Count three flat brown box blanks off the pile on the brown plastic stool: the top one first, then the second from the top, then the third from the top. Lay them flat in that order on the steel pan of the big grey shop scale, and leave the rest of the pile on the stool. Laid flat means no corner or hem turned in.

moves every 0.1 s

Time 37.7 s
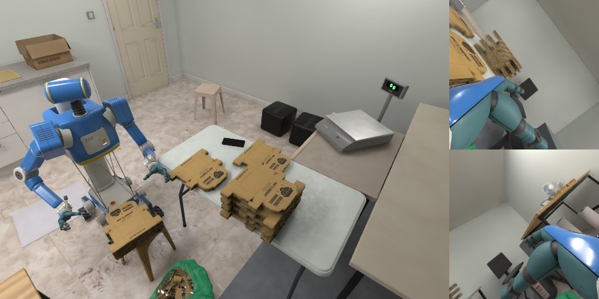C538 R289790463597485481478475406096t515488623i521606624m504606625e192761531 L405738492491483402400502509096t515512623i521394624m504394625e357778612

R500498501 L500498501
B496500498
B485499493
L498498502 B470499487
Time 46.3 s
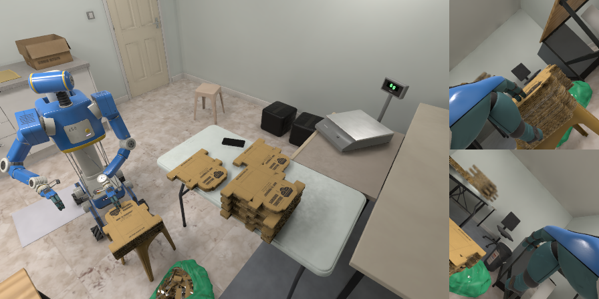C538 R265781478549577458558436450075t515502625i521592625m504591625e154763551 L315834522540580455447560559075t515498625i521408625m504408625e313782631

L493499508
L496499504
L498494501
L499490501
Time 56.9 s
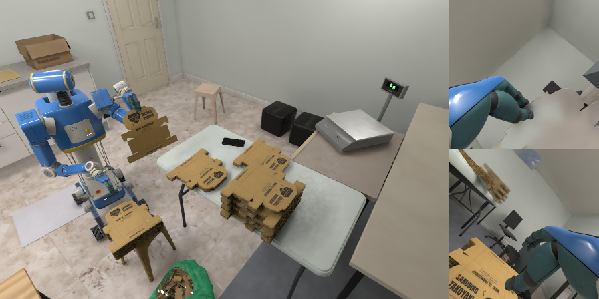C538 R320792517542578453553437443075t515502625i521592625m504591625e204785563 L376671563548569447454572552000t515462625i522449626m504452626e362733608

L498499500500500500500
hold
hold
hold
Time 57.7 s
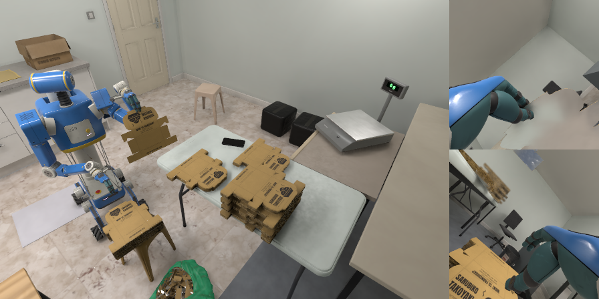C538 R320792517542578453553437443075t515502625i521592625m504591625e204785563 L376671563548569446454572551000t515462625i522449626m504452626e362733608

hold
hold
hold
hold
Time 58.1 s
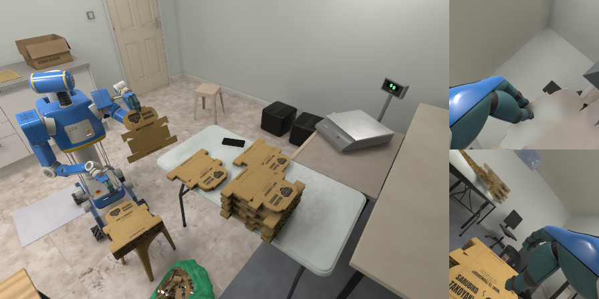C538 R320792517542578453553437443075t515502625i521592625m504591625e204785563 L376671563548569446454572551000t515462625i522449626m504452626e362733608

hold
hold
hold
hold
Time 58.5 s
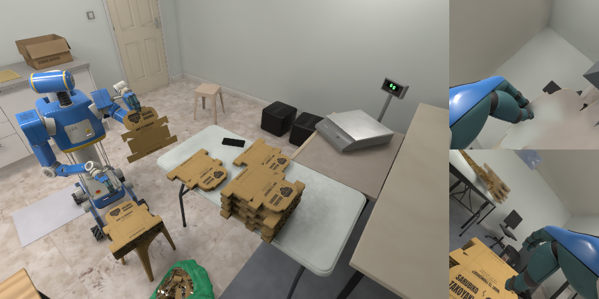C538 R320792517542578453553437443075t515502625i521592625m504591625e204785563 L376671563548569446454572551000t515462625i522449626m504452626e362733608

hold
hold
R499514501501501500500e500499489
R500530501e498498477
R500542500501501501500e498496467
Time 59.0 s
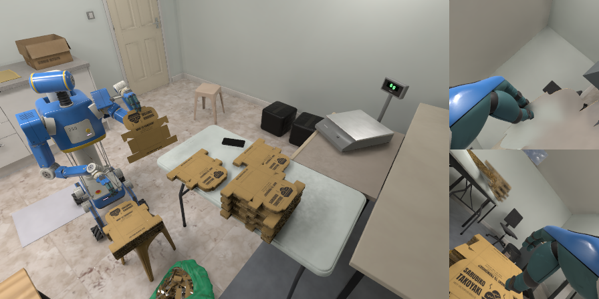C538 R320800518542578454552438442075t515502625i521592625m504592625e203785559 L376671563548569446454572551000t515462625i522449626m504452626e362733608

R500547499501500501500e501497472
R499550499501500501500e504498487
R499550500501500501500e507500499
R499544501e509501503
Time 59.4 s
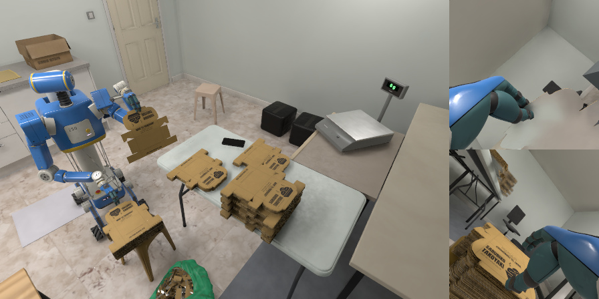C538 R320820517540579454553439441075t515502625i521592625m504592625e204784553 L376671563548569446454572551000t515462625i522449626m504452626e362733608

R499539501501500500500e510501502
R499531501
R499523500
R499515500
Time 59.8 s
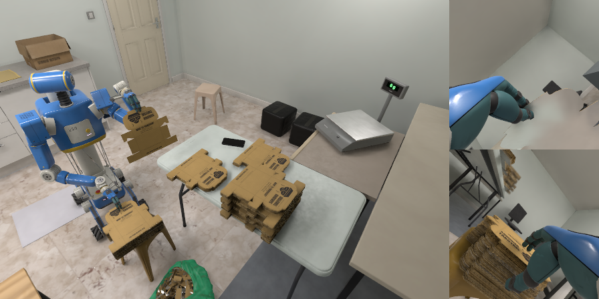C538 R320832517540579455553439440075t515502625i521592625m504592625e207784553 L376671563548569446454572551000t515462625i522449626m504452626e362733608

R500509500
R500505500
R499504500
R498502501
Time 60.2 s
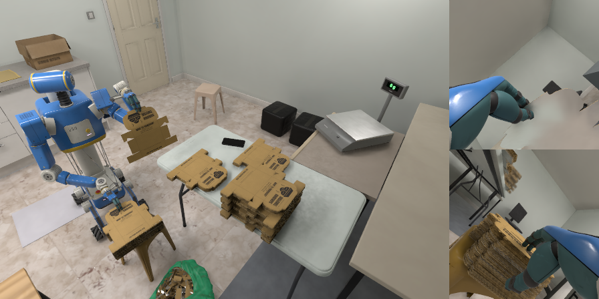C538 R321835517540579455553439441075t515502625i521592625m504592625e208784553 L376671563548569446454572551000t515462625i522449626m504452626e362733608

R497501503
R494500506
R490500510
R487500512i500498501m500498500
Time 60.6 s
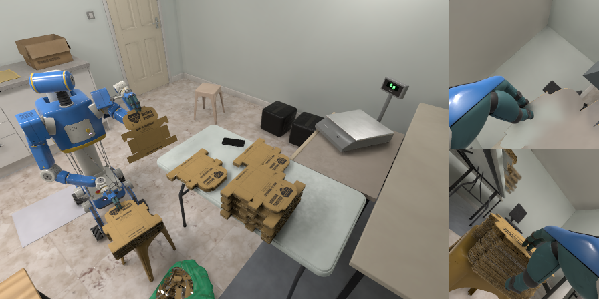C538 R319835520540579455553439441076t515502625i521593625m504593625e206785555 L376671563548569446454572551000t515462625i522449626m504452626e362733608

R487500513
R488500513m500497500
R489500511i500497500
R492499508m500497500
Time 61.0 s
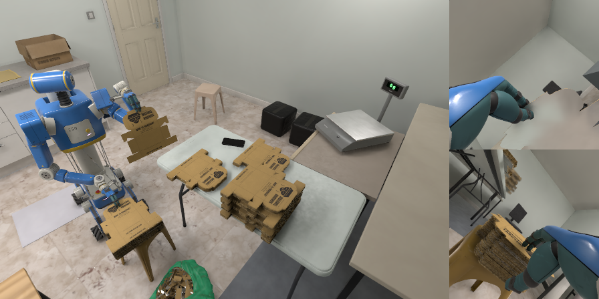C538 R314835525540579455553439441075t515502625i521592625m504592625e202785557 L376671563548569446454572551000t515462625i522449626m504452626e362733608

R495499504i500497500
R497495502
R498490500m500498500
R499491500i500499500m500499500
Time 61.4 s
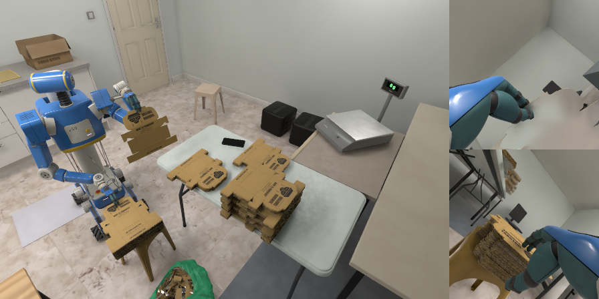C538 R313833526540580455553440440074t515502625i521590626m504590625e200785558 L376671563548569446454572551000t515462625i522449626m504452626e362733608

Ri500501500m500501500 L498498500
R500498500
hold
Ri500501500m500501500
hold
Rt500504500i500496500m500495500
R499498499498500498500
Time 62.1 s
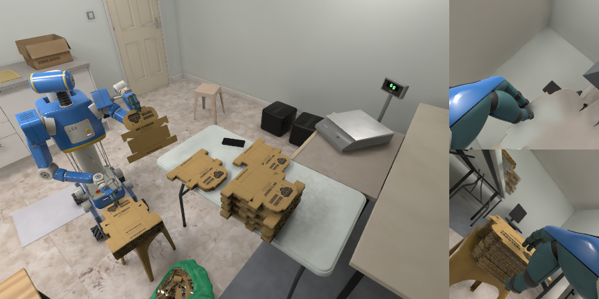C538 R313832526540580455553439440073t515502625i521591626m504591625e200785558 L376671563548569446454572551000t515462625i522449626m504452626e362733608

R499498500496500496500t500504500i500496500m500495500
R499498500494500495500t500504500i500496500m500495500
R499497500494500494500t500504500i500496500m500495500
R499497500494501494500t500504500i500496500m500495500
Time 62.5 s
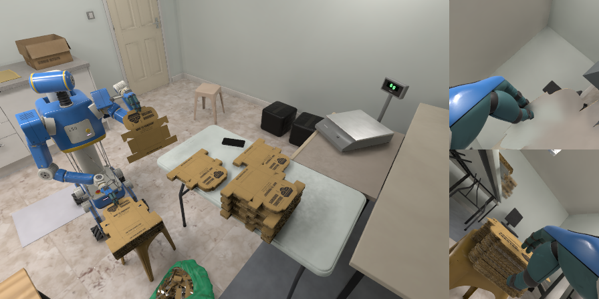C538 R313831526545574449549432445062t515507625i521585626m504584625e200785558 L376671563548569446454572551000t515462625i522449626m504452626e362733608

R499497500494501494500t500504500i500495500m500495500
R499497500494500495500t500504500i500495500m500495500
R498497500494500495500t500504500i500495500m500495500
R499497500494500494500t500504500i500495500m500495500
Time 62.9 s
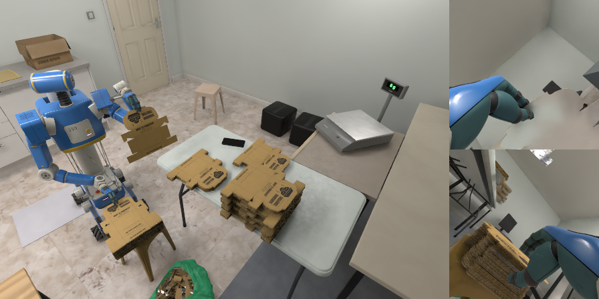C538 R313830525550565443543424451051t515512625i521579626m504578625e201785556 L376671563548569446454572551000t515462625i522449626m504452626e362733608

R499498500494500494500t500504500i500495500m500495500
R499497499494500494500t500504500i500495500m500495500
R499497500494500495500t500504500i500494500m500495500
R499497500494500495500t500504500i500494500m500495500
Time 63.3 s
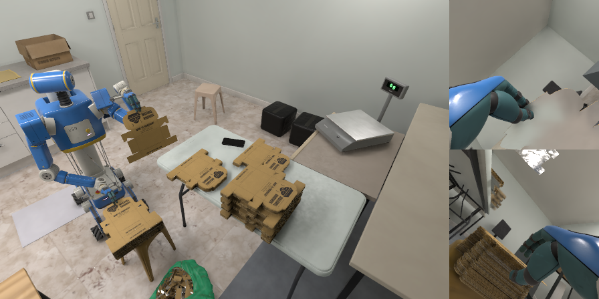C538 R313829525555556438537417458041t515517625i521573626m504571625e204784555 L376671563548569446454572551000t515462625i522449626m504452626e362733608

R499498500494500495500t500505500i500494500m500495500
R499498500496500496500t500505500i500494500m500495500
Rt500505500i500494500m500495500
Rt500505500i500494500m500495500
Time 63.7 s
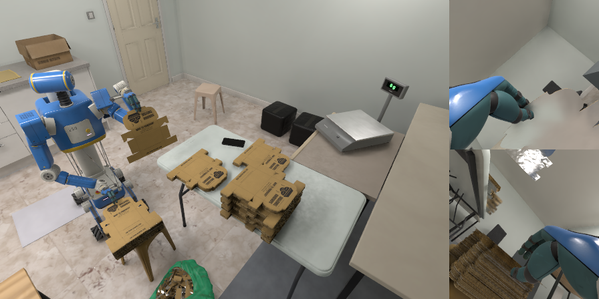C538 R313828525557550435533413463028t515522625i521565626m504565625e206784554 L376671563548569446454572551000t515462625i522449626m504452626e362733608

Rt500505500i500494500m500495500
Rt500506500i500494500m500495500
Rt500506500i500494500m500495500
Rt500506500i500494500m500495500
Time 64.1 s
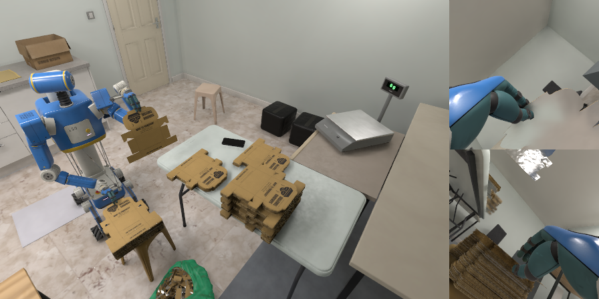C538 R313828525557550435533413463017t516527625i521559626m504560626e206784554 L376671563548569446454572551000t515462625i522449626m504452626e362733608

Rt500506500i500494500m500495500
Rt499506500i500493500m500495500
R499498500t499506500i500493499m500494500
R500494499t500506500i500494499m500494500
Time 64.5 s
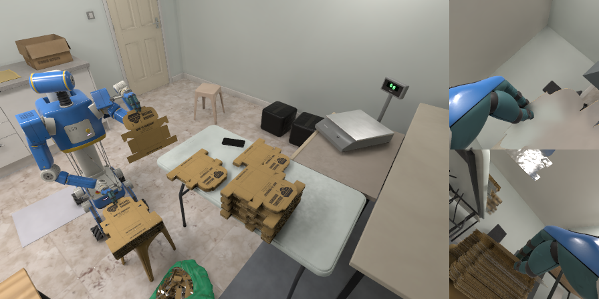C538 R313828525557550435533413463002t515535625i521551626m504553626e206784554 L376671563548569446454572551000t515462625i522449626m504452626e362733608

R500487499t500506500m500494500
R500479499t500508499i500496499m500495499
R501470498t500506498i500498499m500498498
R502460496501500500500t501510497i499494498m500496498
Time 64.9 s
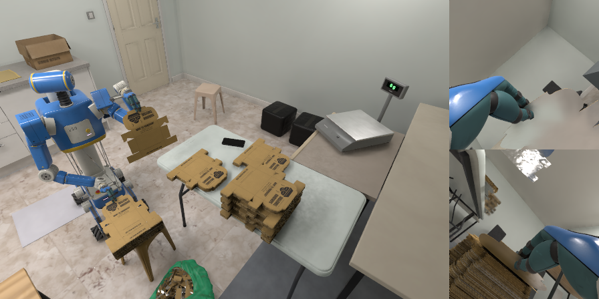C538 R314821524557550435533413463000t515537626i522549625m504550627e202784553 L376671563548569446454572551000t515462625i522449626m504452626e362733608

R504452494t501514495i499492497m500494497
R506447493t501516495i499492497
R507445491500500500500
R509444490501500501500
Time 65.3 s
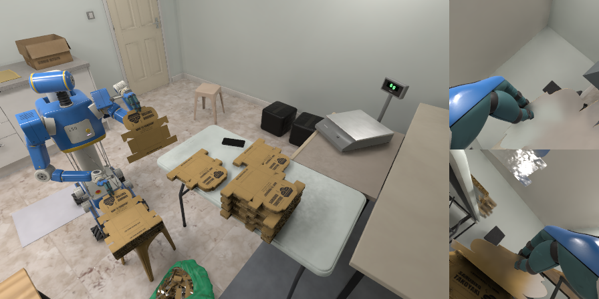C538 R316803522557551435534414462000t515537625i522548625m504549626e198784553 L376671563548569446454572551000t515462625i522449626m504452626e362733608

R511445488501500501500
R512446486502500501500
R513447483502500502500e520501493
R513447481502500502500e524499487
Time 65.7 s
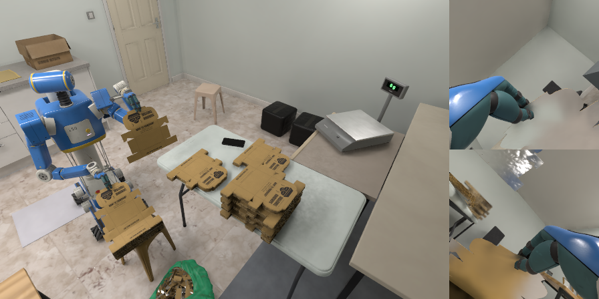C538 R321779516555554437536416459000t515537625i522548625m503549626e202784553 L376671563548569446454572551000t515462625i522449626m504452626e362733608

R511447480502500502500e526498483
R506447479502500502500e525496481
R502447479502500502500e525494478
R497446479502500502500e523491474
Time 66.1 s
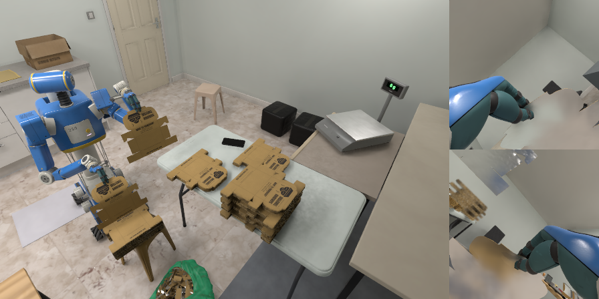C538 R324758507554558439538419456000t515537625i522548625m503549626e211783545 L376671563548569446454572551000t515462625i522449626m504452626e362733608

R493446478502500502500e523489472
R489448478e521488471
R487449478502500501500e521486470
R484449478502500502500e520483469
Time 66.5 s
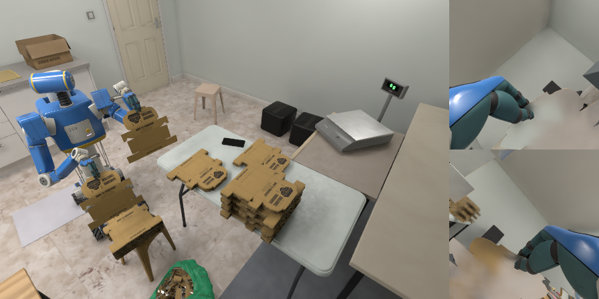C538 R321737499552561441540421454000t515537625i522548625m503549626e218778533 L376671563548569446454572551000t515462625i522449626m504452626e362733608

R482449478502500502500e520480469
R479451478e518479470
R476452479502501501500e517478470
R474452480502501501500
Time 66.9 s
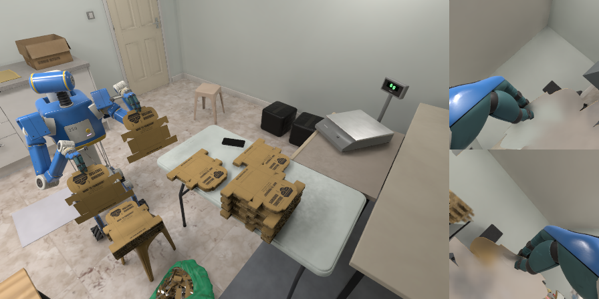C538 R314720491551564442542423452000t515537625i522548625m503549626e225770520 L376671563548569446454572551000t515462625i522449626m504452626e362733608

R472452481502500501500
R471454482501500501500
R469455482501500502500
R467456483
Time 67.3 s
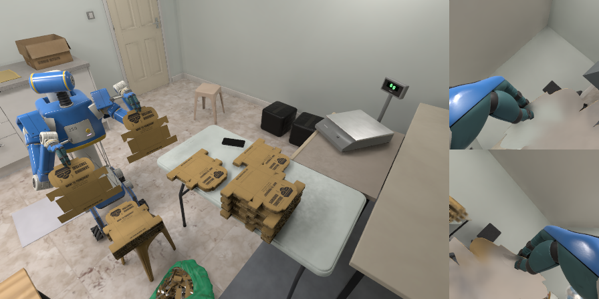C538 R303701484550566444544425450000t515537625i522548625m503549626e230759509 L376671563548569446454572551000t515462625i522449626m504452626e362733608

R465457484501500501500
R463458484501500501500
R463460485502500501500
R465464487
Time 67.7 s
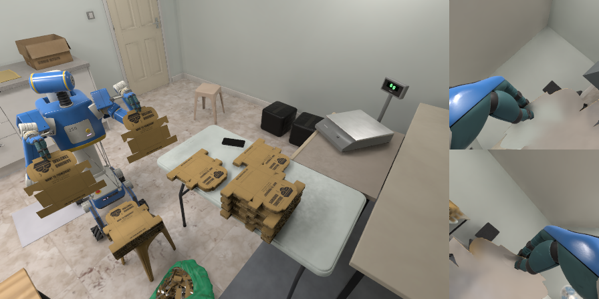C538 R287683477549568446546427449000t515537625i522548625m503549626e232745499 L376671563548569446454572551000t515462625i522449626m504452626e362733608

R469468490
R474475492500500501500
R480481494
R488489496
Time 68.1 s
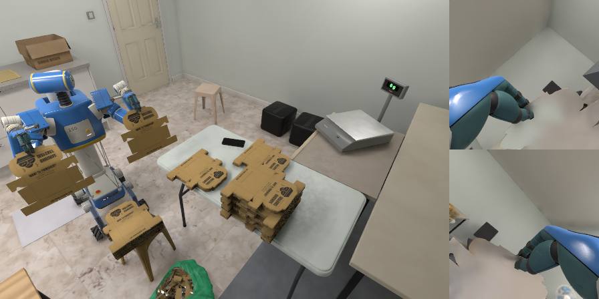C538 R277672473548569446546428449000t515537625i522548625m503549626e231735493 L376671563548569446454572551000t515462625i522449626m504452626e362733608

hold
hold
hold
hold
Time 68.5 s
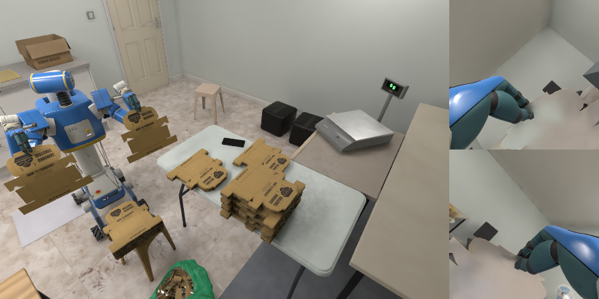C538 R276671473548569446546428449000t515537625i522548625m503549626e231734492 L376671563548569446454572551000t515462625i522449626m504452626e362733608

hold
hold
hold
hold
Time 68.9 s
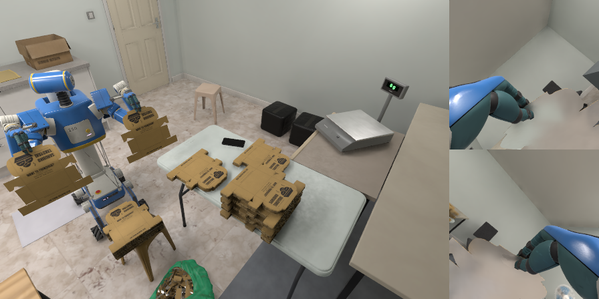C538 R276671473548569446546428449000t515537625i522548625m503549626e231734492 L376671563548569446454572551000t515462625i522449626m504452626e362733608

hold
hold
R498499500501500500500
hold
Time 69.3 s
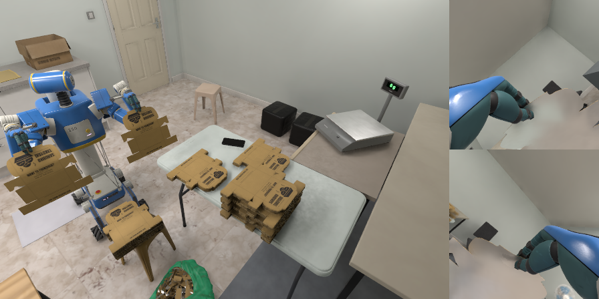C538 R276671473548569446546428448000t515537625i522548625m503549626e231734492 L376671563548569446454572551000t515462625i522449626m504452626e362733608

hold
hold
hold
hold
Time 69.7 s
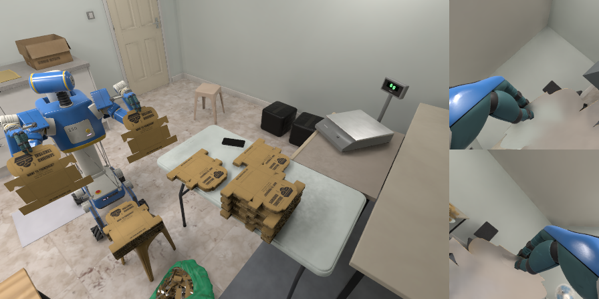C538 R276671473548570447546428448000t515537625i522548625m503549626e231734492 L376671563548569446454572551000t515462625i522449626m504452626e362733608

hold
hold
hold
hold
hold
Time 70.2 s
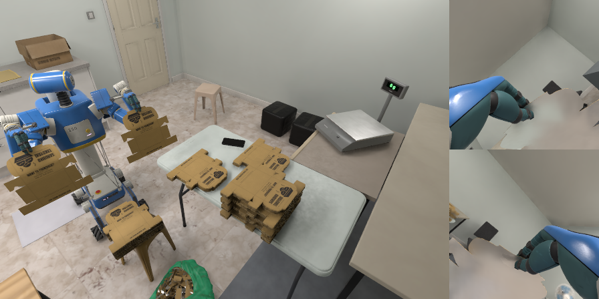C538 R276671473548570447546428448000t515537625i522548625m503549626e231734492 L376671563548569446454572551000t515462625i522449626m504452626e362733608

B500501500
B500504500
B500508500
R500499502 B501513500
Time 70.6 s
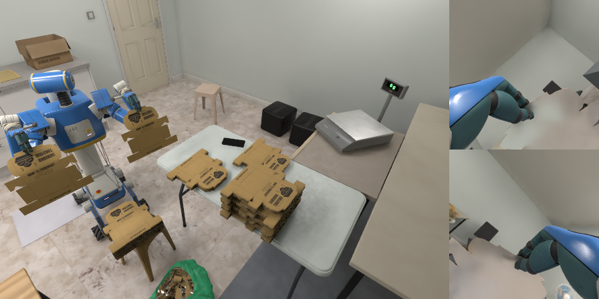C538 R277671474548570447546428448000t515537625i522548625m503549626e232734493 L377670564548569446454572552000t515462625i522449626m504452626e363733609

B501517500
B501520500
B501524500
B501527500
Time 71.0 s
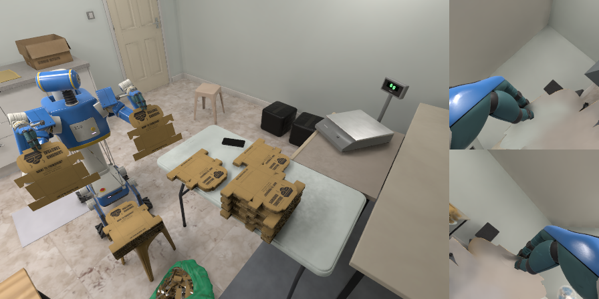C538 R284672479548570447546428448000t515537625i522548625m503549626e239734499 L384671570548569446454572552000t515462625i522449626m504452626e370733615

B501531500
B502534500
B502538499
B502541499
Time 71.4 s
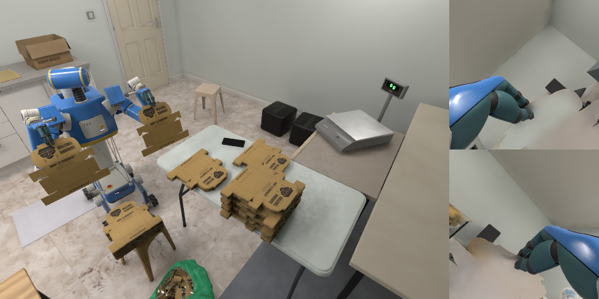C538 R295671489548570447546428448000t515537625i522548625m503549626e251734508 L395671579548569446454572552000t515462625i522449626m504452626e382733624

B502545500
B502547501
B502550500
B502553500
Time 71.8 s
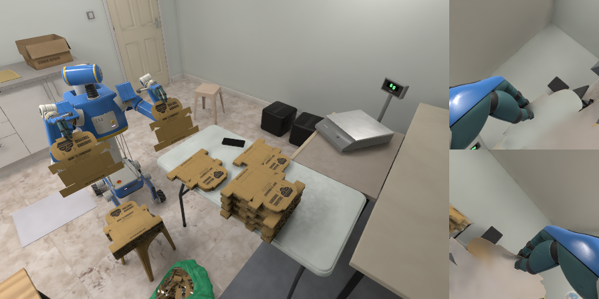C538 R311672502548570447546428448000t515537625i522548625m503549626e267734522 L411670592548569446454572552000t515462625i522449626m504452626e398733638

B503556500
B503558500
B503561499
B503563499
